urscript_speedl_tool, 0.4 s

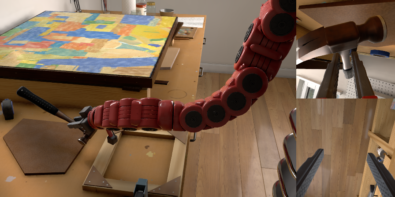R 491 402 1308, 0 100 0, -98 0 18, 80. L -247 601 956, -65 47 60, -53 28 -80, 20. Camera 698, 0 47 88, 100 0 0

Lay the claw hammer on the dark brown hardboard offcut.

speedl(in_tool([0.000, 0.000, 0.000, 0.00, 0.00, 0.00]), a=5) # right
rq_move(0) # right
speedl(in_tool([0.012, 0.079, 0.085, -0.23, 0.33, 0.58]), a=5) # left
rq_move(255) # left
